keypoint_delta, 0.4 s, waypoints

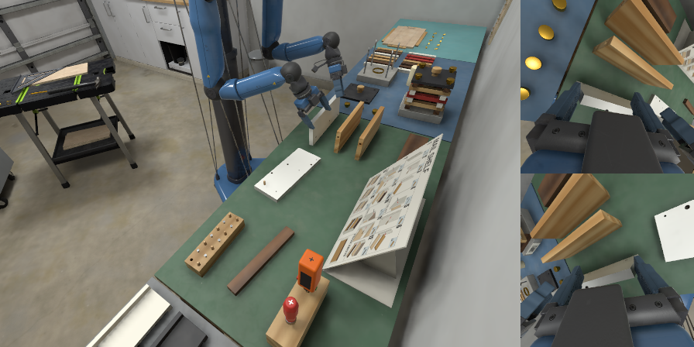R 197 622 946, 52 86 -1, -69 41 -59, 94. L 318 622 1123, 19 85 -48, -31 -41 -86, 94. Base. Camera 1557, -5 70 71, 100 7 0

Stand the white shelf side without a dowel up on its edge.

R501506501503497503504501504 L500506499500499500496499491 B500500500
